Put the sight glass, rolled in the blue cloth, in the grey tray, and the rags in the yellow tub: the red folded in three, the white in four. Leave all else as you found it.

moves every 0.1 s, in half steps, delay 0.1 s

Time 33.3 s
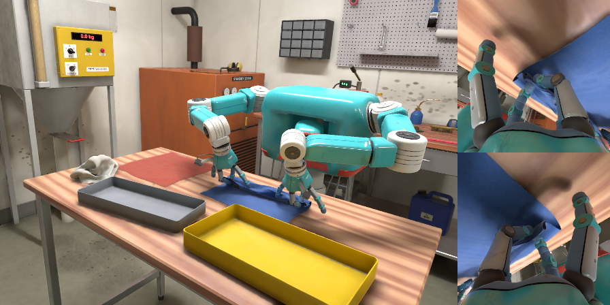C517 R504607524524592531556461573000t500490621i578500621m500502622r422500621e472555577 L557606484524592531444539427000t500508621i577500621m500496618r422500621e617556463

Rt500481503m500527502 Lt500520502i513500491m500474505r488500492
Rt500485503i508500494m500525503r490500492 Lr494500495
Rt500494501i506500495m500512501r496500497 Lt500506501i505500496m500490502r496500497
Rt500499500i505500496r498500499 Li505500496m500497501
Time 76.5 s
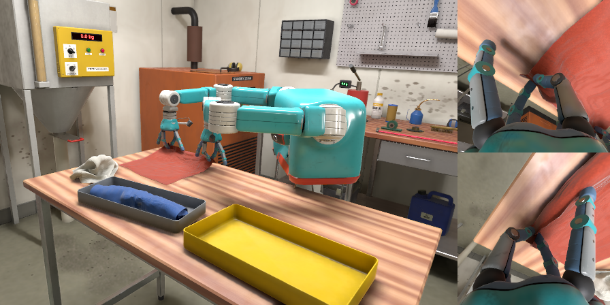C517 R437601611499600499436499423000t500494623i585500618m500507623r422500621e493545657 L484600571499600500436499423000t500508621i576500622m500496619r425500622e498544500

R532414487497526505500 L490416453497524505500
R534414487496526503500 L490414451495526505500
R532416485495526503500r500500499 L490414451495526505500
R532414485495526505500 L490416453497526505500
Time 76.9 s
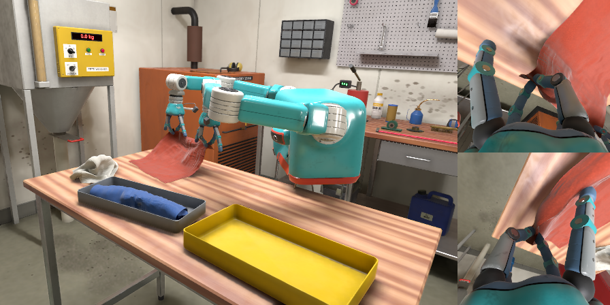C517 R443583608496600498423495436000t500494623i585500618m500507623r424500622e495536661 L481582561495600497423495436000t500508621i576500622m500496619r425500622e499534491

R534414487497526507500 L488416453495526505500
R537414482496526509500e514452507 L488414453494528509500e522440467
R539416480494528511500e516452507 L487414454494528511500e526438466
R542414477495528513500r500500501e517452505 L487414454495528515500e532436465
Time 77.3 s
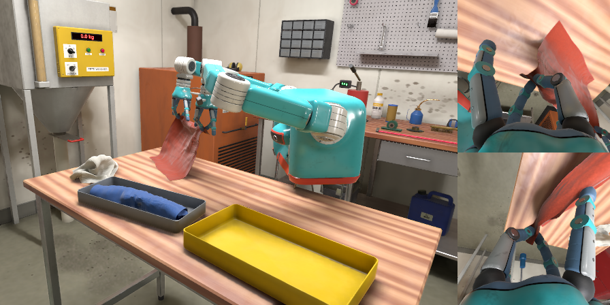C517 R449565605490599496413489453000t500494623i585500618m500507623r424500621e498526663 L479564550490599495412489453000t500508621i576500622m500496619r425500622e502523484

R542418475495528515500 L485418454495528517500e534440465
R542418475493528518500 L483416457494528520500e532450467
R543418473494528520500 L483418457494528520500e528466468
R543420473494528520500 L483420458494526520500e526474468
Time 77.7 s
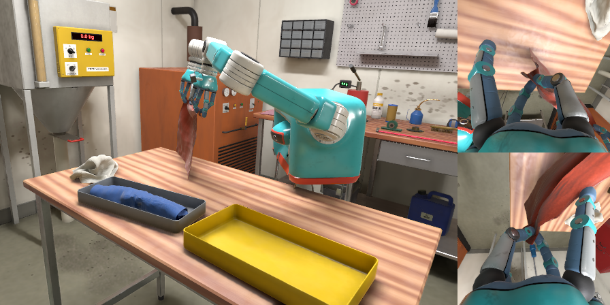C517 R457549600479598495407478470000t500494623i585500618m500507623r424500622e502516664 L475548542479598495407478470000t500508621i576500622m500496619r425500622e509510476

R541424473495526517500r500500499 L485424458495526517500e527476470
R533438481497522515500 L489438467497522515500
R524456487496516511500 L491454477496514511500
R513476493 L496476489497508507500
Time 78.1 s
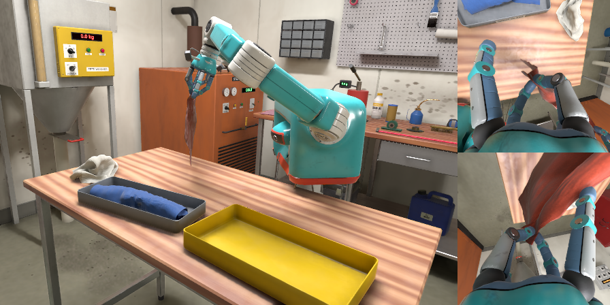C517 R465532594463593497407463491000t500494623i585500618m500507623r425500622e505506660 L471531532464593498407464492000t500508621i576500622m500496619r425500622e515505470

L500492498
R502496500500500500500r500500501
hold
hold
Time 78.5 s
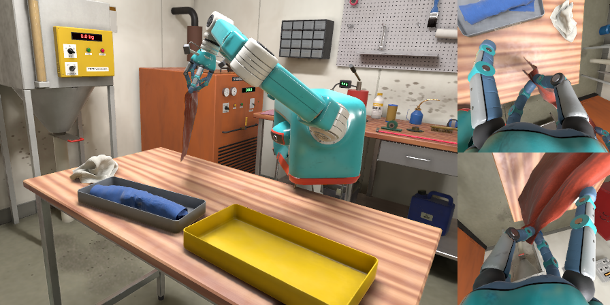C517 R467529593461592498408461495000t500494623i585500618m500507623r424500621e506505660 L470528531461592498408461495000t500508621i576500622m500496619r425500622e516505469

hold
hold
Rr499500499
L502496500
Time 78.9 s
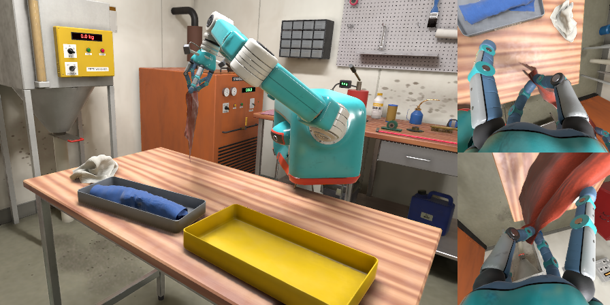C517 R467529593461592498408461495000t500494623i585500618m500507623r424500622e506504660 L470528531461592498408461495000t500508621i576500622m500496619r425500622e516505469

Rr500500499
Rr501500500
hold
hold
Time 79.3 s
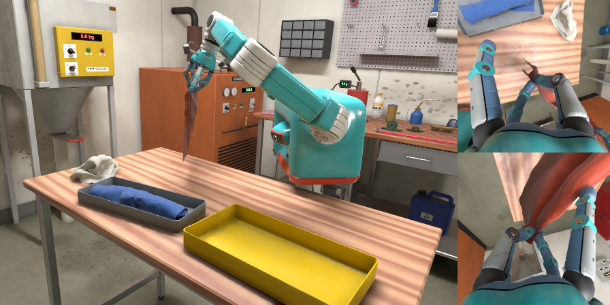C517 R467529593461592498408461495000t500494623i585500618m500507623r424500622e506504660 L470528531461592498408461495000t500508621i576500622m500496619r425500622e516505469

hold
hold
hold
B500500502
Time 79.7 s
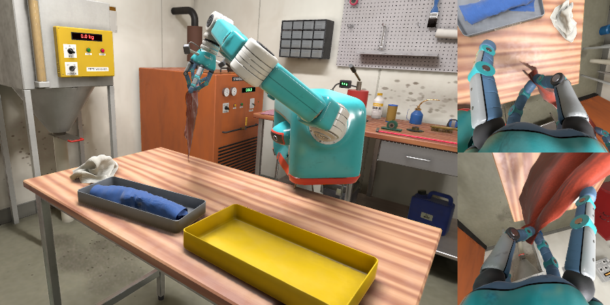C517 R467529593461592498408461495000t500494623i585500618m500507623r425500622e506505660 L470528531461592498408461495000t500508621i576500622m500496619r425500622e516505469

B500500508
B500500517
B500500527
R504496497 B500501535
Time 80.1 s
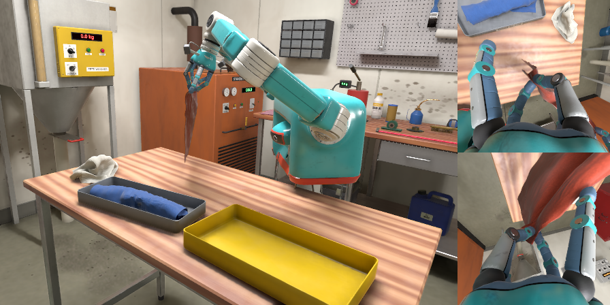C517 R466529591461592497408461493000t500494623i585500618m500507623r425500622e504504658 L470528529461592497408461493000t500508621i576500622m500496619r425500622e518505468

L504498497 B500502542
B500504548
B500505555
B500507561
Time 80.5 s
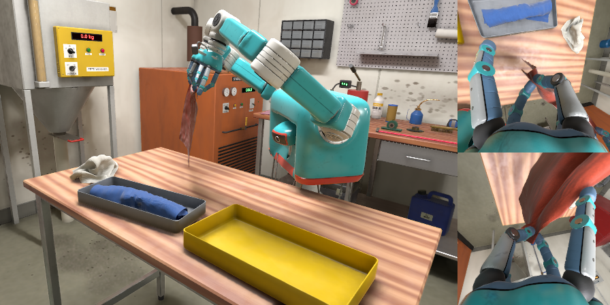C517 R464529578462592492410461482000t500494623i585500618m500507624r425500622e494504649 L476528516462592492410461482000t500508621i576500622m500496619r425500622e530505462

R500498498 B500509566
B500511571
B500514573
L502498500500498500500 B500516574
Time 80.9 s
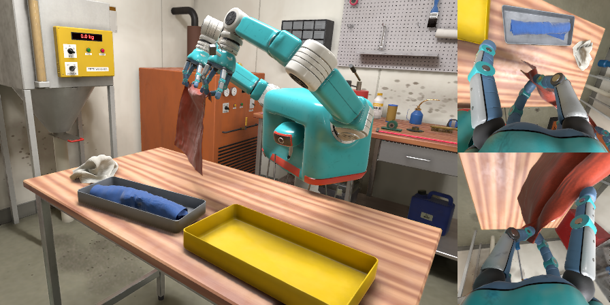C517 R464529555464592485415461464000t500494623i585500618m500507624r425500622e478505631 L488528498464592485415461465000t500508621i576500622m500496619r425500622e551505455

L502496500 B499519574
R502498500 B499522573
L500498500 B499525577
B499528575
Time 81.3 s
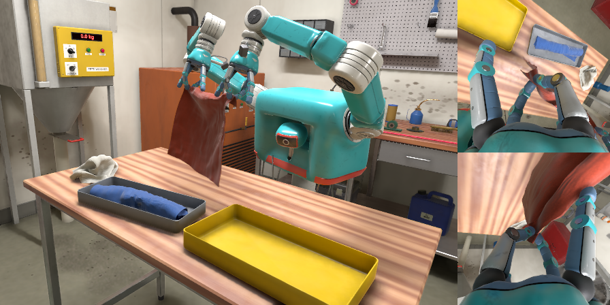C517 R468529529469592476426461445000t500494623i585500618m500507623r425500622e464505606 L505528479469592476426461445000t500508621i576500622m500496619r425500622e577505452

B498531568
B498534564
B498537561
B497540554
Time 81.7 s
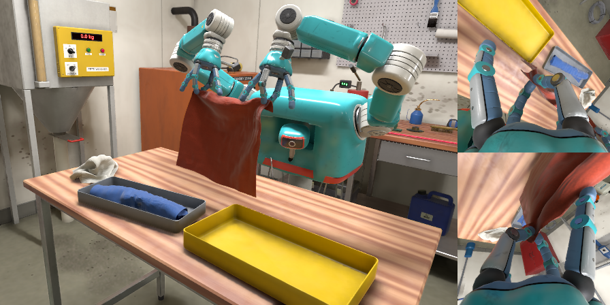C517 R477529506475592470439461430000t500494623i585500618m500506623r425500622e456504576 L524528465475592470440461430000t500508621i576500622m500496619r425500622e603505455

B497543546
B497544549
B498546550
B499548544
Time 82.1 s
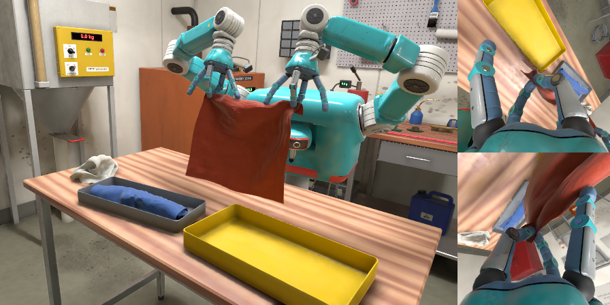C517 R489529488481592466454461420000t500493623i585500618m500506623r425500622e455504557 L543528457481592466455461420000t500508621i576500622m500496619r425500622e620505461

B501549543
B503551536
B504552522
B505554502
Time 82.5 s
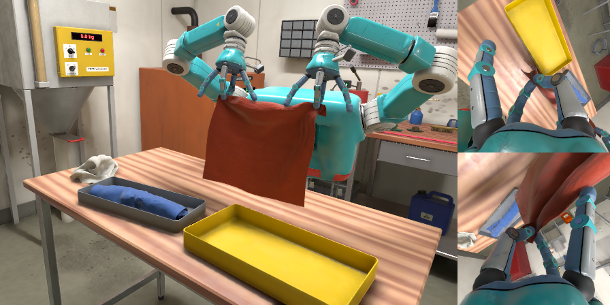C517 R499529479485592464464461415000t500493623i585500618m500506623r425500622e456504543 L557528455485592464465461415000t500508621i576500622m500496619r425500622e632505468

L495498503500502500500
R499496506
R503496504
L500496502
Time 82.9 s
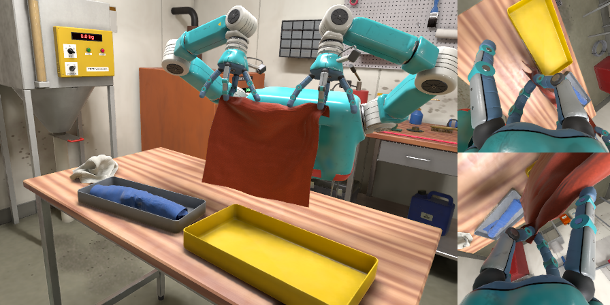C517 R499529478485592464465461415000t500493623i585500618m500506623r425500622e456504542 L557528454485592464465461415000t500508621i576500622m500496619r425500622e632505468

hold
hold
hold
L500498502
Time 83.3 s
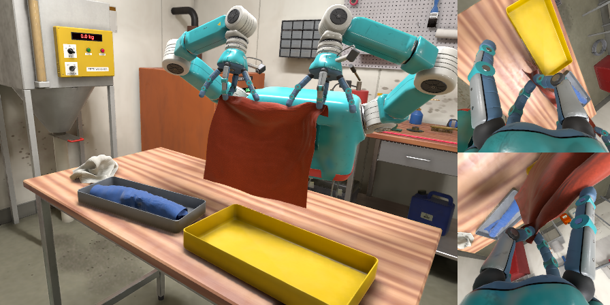C517 R499529478485592464464461415000t500493623i585500618m500506623r425500622e456504543 L556528454485592464464461415000t500508621i576500622m500496619r425500622e632505468

hold
B500500500
hold
hold
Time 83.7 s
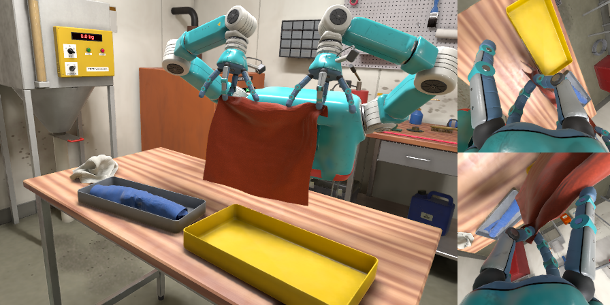C517 R499529478486592464464461415000t500493623i585500618m500506623r425500622e456504543 L557528454485592464464461415000t500508621i576500622m500496619r425500622e632505469

R493494507500502500500 L493498504500502500500
R488500502500502500500 L485500499
L498496502
R509494504 L509494504
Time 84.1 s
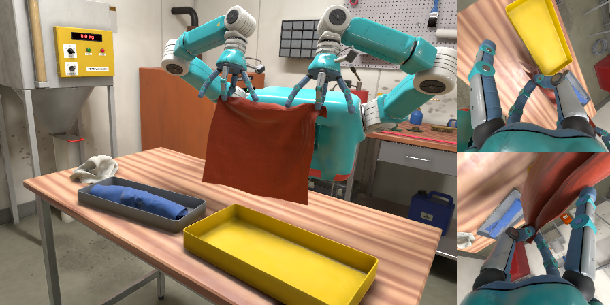C517 R498529479485592464464461415000t500493623i585500618m500506623r425500622e456505544 L555528454485592464464461415000t500508621i576500622m500496619r425500622e631505469

R506496499500498500500 L509496502
R501500496
L502498500500498500500
R503496504
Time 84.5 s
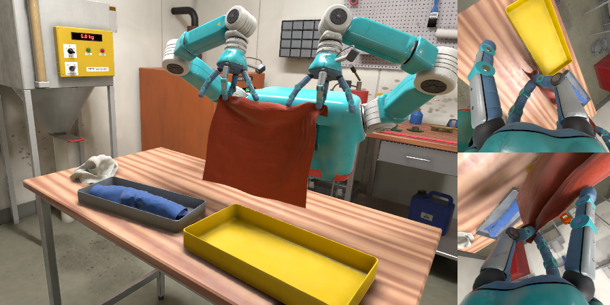C517 R498529478485592464464461415000t500493623i585500618m500506623r425500622e456505543 L556528454484592464464461415000t500508621i576500622m500496619r425500622e632505468

L503496504
hold
hold
hold
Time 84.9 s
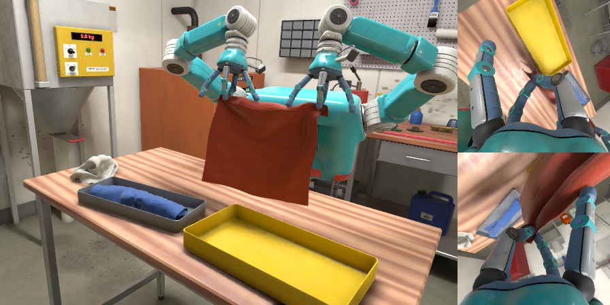C517 R498529478485592464464461415000t500493623i585500618m500506623r425500622e456505543 L556528454485592464464461415000t500508621i576500622m500496619r425500622e632505468

hold
hold
hold
hold
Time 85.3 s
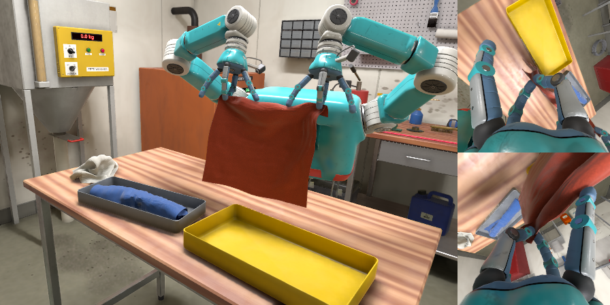C517 R498529478485592464464461415000t500493623i585500618m500506623r425500622e456505543 L556528454485592464464461415000t500508621i576500622m500496619r425500622e632505468

hold
hold
hold
hold
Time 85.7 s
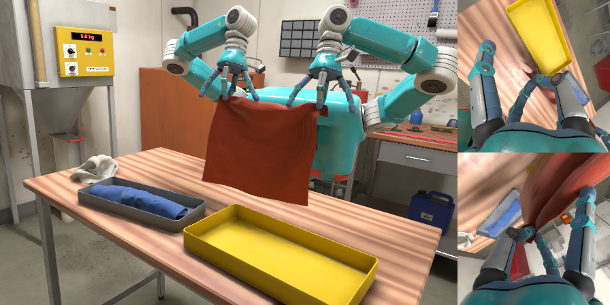C517 R498529478485592464464461415000t500493623i585500618m500506623r425500622e456505543 L556528454485592464464461415000t500508621i576500622m500496619r425500622e632505468

hold
hold
hold
hold
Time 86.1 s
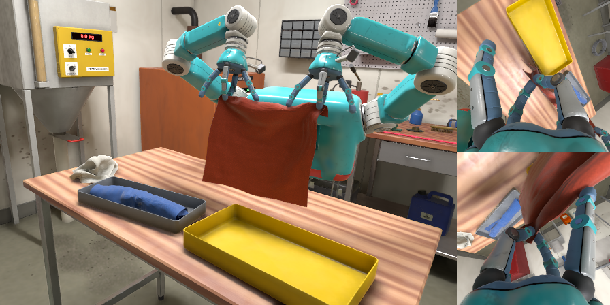C517 R498529478485592464464461415000t500493623i585500618m500506623r425500622e456505543 L556528454485592464464461415000t500508621i576500622m500496619r425500622e632505468

R505498485498504500500 L502498479498504500500
R512498467496508503500 L503498454496508503500
R518498447495510503500 L506498427495510503500
R519498435493512504500 L506498411493512504500
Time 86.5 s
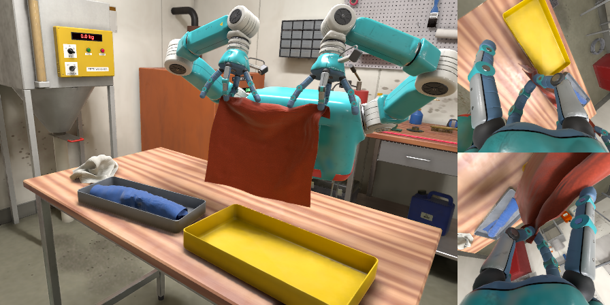C517 R500529473483591463461459417000t500493623i585500618m500506623r425500622e458504540 L556528447482591463461459417000t500508621i576500622m500496619r425500622e632506467

R519498431493514506500 L505498403493514504500
R520498429493514506500 L504498401493514506500
R523496430491514504500 L505498403491514506500
R521498431491514504500 L505496403491514504500
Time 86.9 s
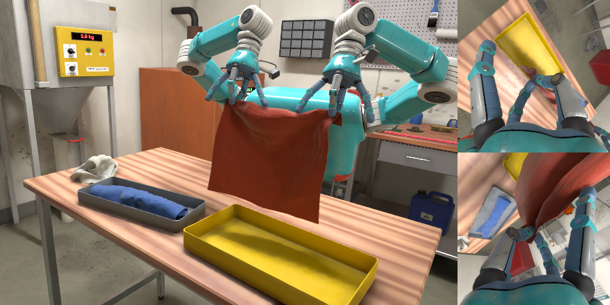C517 R504529458476589461455454424000t500493623i585500618m500506623r425500622e470504532 L557528426476589461455454423000t500508621i576500622m500496619r425500622e633510465

R519498431491514506500 L503496404491514504500
R514502430491514506500 L499500406491514506500
R504506432489512506500 L493508414487512507500
R489514437487508509500 L482514422486508509500
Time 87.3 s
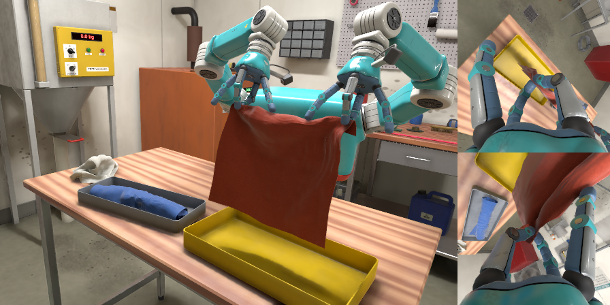C517 R507530442469585458449448432000t500493623i585500618m500506623r425500622e485506524 L557528405468585458449448432000t500508621i576500622m500496619r425500622e629514463

R476522444484504511500 L472520434484504511500
R469528449484502511500e506520489 L466526446484502511500
R468532455486500509500 L468534455487500509500
R472538465491500506500 L473538467491500506500
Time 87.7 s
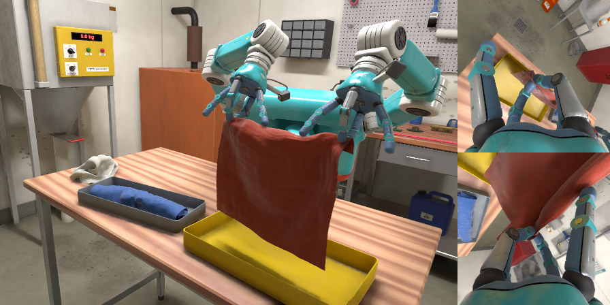C517 R501535430461578451451437439000t500494623i585500618m500507624r425500622e492511519 L550534391461578451451437439000t500508621i576500622m500496619r425500622e622519462

R487544486502500500500 L487544486502500500500
R506546507513500491500 L503544505511500492500
R514544520516500487500 L514542520516500487500
R517542525518500486500 L519542525518500486500
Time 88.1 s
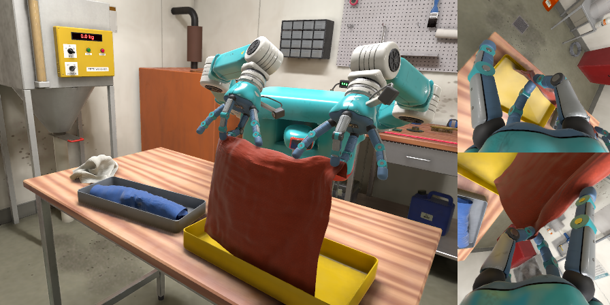C517 R499544427462579452451439438000t500494623i585500618m500506624r425500622e491516517 L548543388462579452451439438000t500508621i576500622m500496619r425500622e618524461

R520540527514500487500 L520542527516500489500
R524542530511500492500 L524542530511500492500
R525540534507500494500 L528542535507500494500
R528540537e473504506 L530540539
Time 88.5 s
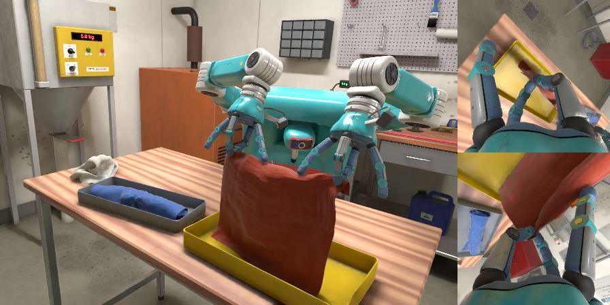C517 R504555433469587462446451432000t500493623i585500618m500506623r425500622e487520517 L553554394469587462446451432000t500508621i576500622m500496619r425500622e622527460

R528540539e475504505 L530538539
R530538539 L530538539
R530540539 L530540539
R525540534 L528540535
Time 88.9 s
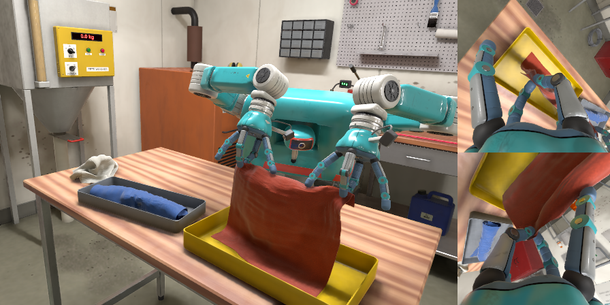C517 R511564441470588462445452432000t500493623i585500618m500506623r425500622e482521518 L560563402470588462445452432000t500508621i576500622m500496619r425500622e635531458

R511542516 L512542518
R495544497 L495544495
R481546477 L479544478
R473542467 L473542467
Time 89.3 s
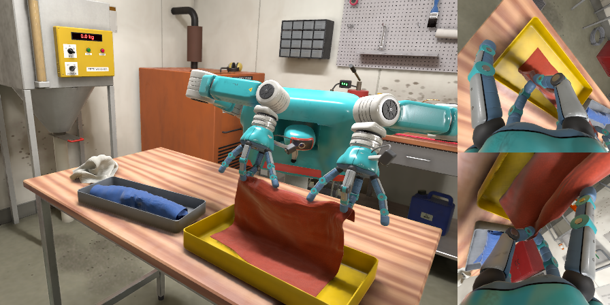C517 R512574443470588462445452432000t500493623i585500618m500506623r425500622e480525517 L561573404470588463445452431000t500508621i576500622m500496619r425500622e641535458

R472538465 L472538465
R472538465 L472538465
R470538463 L470538465
R470538463 L470538463
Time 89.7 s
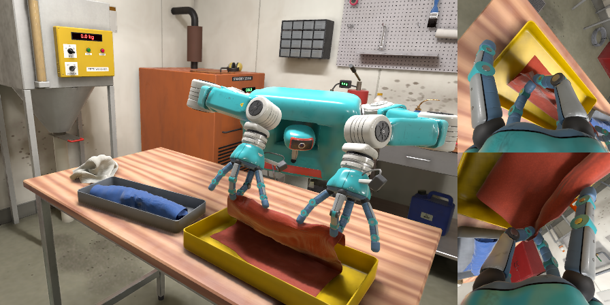C517 R506584435470588462445452431000t500493623i585500618m500506623r425500622e481532515 L555582396470588463445452431000t500508621i576500622m500496619r425500622e632541457

R470538465 L470538465
R475538468502500500500 L475536468500500500500
R489530486509500492500 L489530486507500493500
R506524507518500486500 L506524507516500487500
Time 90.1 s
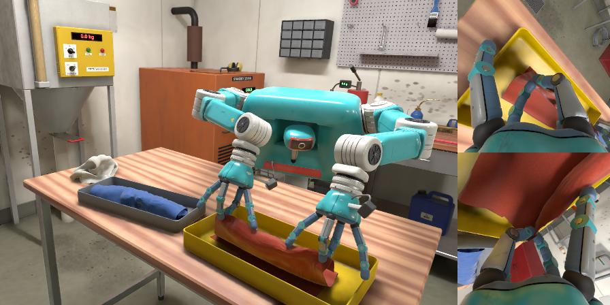C517 R500593427471589464445454431000t500493623i585500618m500506623r425500622e485540513 L549591388471589464445453431000t500508621i576500622m500496619r425500622e619546458

R520514527523500481500 L519514525523500481500
R530508537524500479500 L528508535526500478500
R528506537525500481500 L528504537524500479500
R523506532521500483500m500467471e508498498 L525504534521500483500
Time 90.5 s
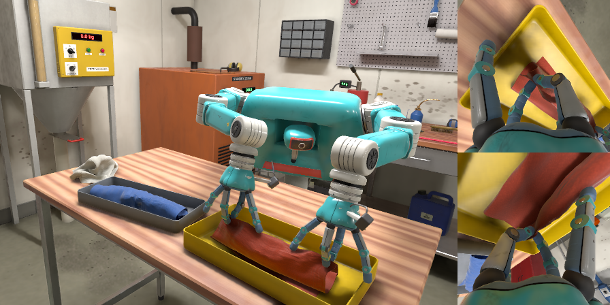C517 R504596433484597480440474425000t500493623i585500618m500506623r425500622e488543512 L554595394484597480439474425000t500508621i576500622m500496619r425500622e610546460

R516502519512500489500t500515488i503500498m500477481r494500498e507498496 L515502522513500491500t500489492i505500497m500514489r495500498
Rt500497497i507500495m500499495r486500492 Lt500504499i513500493m500496500r486500492
Rt500485500m500516500r481500488 Lt500514502i515500491m500482504r484500490
Rt500483501i509500492m500520501r486500490 Lt500516502m500478505r486500491
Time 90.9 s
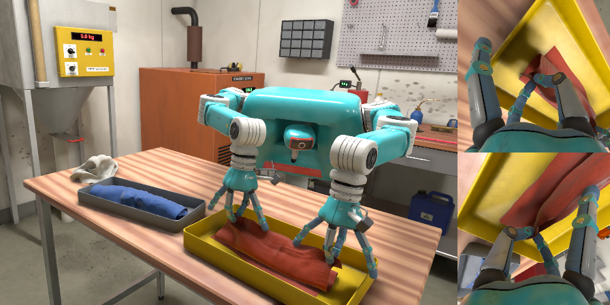C517 R507597437490599487438484423000t500492622i587500616m500506622r419500619e489543512 L556596398489599487438483423000t500509621i580500620m500496618r420500620e608545460

Rt500484502m500520502r491500493 Li510500492r489500492
Rt500494501m500510501 Lt500505501m500491502r494500495
Ri506500495m500503500 Li505500496
R500496502t500501500 Lm500500501
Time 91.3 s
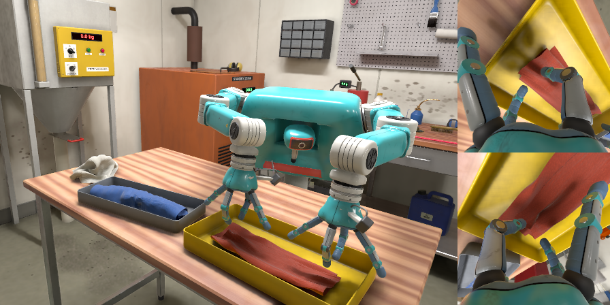C517 R507597436490599487438484423036t500475623i592500612m500525623r405500609e489543512 L556596398490599487438483423035t500524623i594500610m500476623r405500609e608545460

Ri503500497r499500499 Lm500501500
Ri502500498 Lm500501500
hold
Ri503500497
R500494502 L502494502
R504480507 L505480505
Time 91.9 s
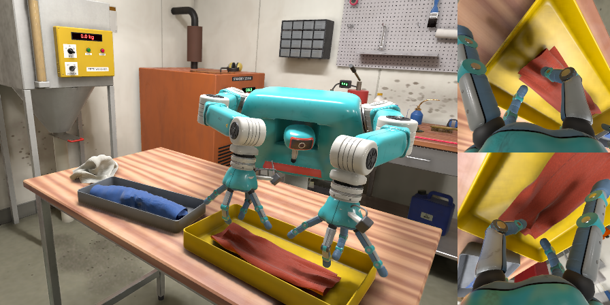C517 R507597436490599487438484423035t500476623i594500610m500525623r404500608e489543512 L556596397489599487438483423034t500524623i596500609m500476623r404500608e608545460

R506462509i502500498 L506462509
R506442507 L504442507
R503430505 L503430504
R506424517497500505500 L513422512496500503500
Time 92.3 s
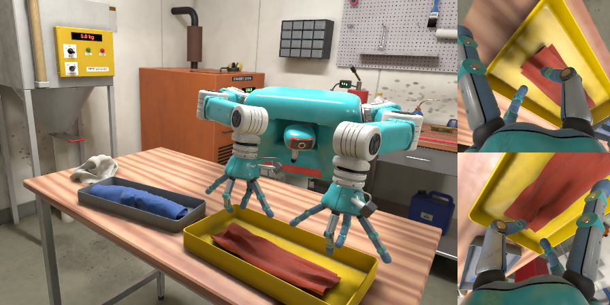C517 R508588437490599487438484423035t500476623i594500610m500525623r404500608e488539512 L557587398489599487438483423034t500524623i596500609m500476623r404500608e610542460

R515426534493500507500 L527426523493500506500
R526440550489500508500e455456519 L544440536489498508500
R532456557487500509500 L550456545488500511500
R531464563486500511500 L553464550488500511500
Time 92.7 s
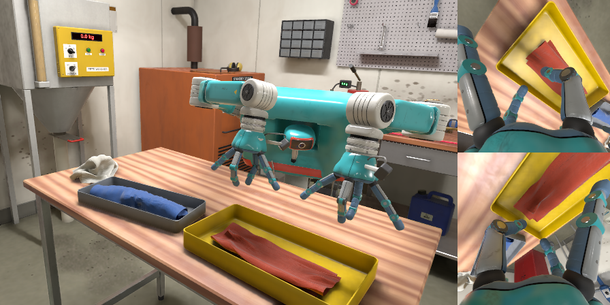C517 R511576443486597482439477424035t500476623i594500611m500525623r404500608e482530515 L562575402486597482439477424034t500524623i596500609m500476623r404500608e624535458

R537460570486500511500 L556462554486500511500
R536462568488500511500 L554462552488502511500
R530470555489500508500 L544468544489502508500
R519480535493500506500 L528480529493500506500
